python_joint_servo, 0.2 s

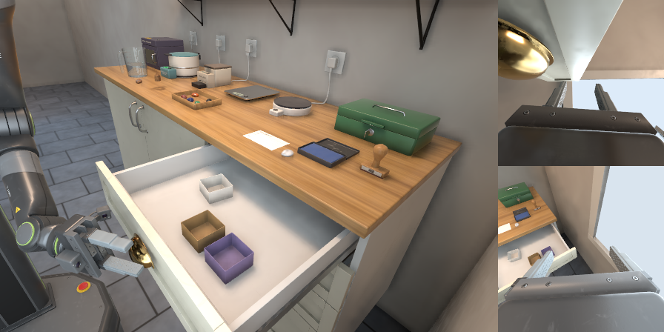R joints 51 -20 90 20 -91 151, 621 127 448, 43 69 -58, 86 -50 5, 110. L joints -11 -9 75 -142 -42 44, 467 284 96, 86 50 8, -3 -11 99, 54. Torso joints 828. Camera 825 226 465, -64 58 -50, 65 75 4
right.servo_j([0.893, -0.350, 1.567, 0.348, -1.596, 2.637])
right.gripper.move(0.110)
left.servo_j([-0.199, -0.154, 1.306, -2.481, -0.738, 0.775])
left.gripper.move(0.054)
torso.move(0.828)

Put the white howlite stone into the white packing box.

right.servo_j([0.893, -0.351, 1.569, 0.347, -1.598, 2.637])
left.servo_j([-0.171, -0.138, 1.421, -2.350, -0.708, 0.547])
